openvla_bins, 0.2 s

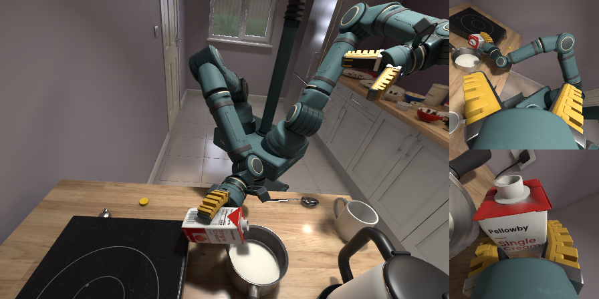R -29 164 430, -48 56 -68, -25 -83 -51, 52. L 305 -170 472, -93 29 21, -13 -82 56, 87. Camera 511, 10 -81 -58

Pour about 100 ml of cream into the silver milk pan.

129 128 127 125 136 114 126 128 128 128 128 128 128 254
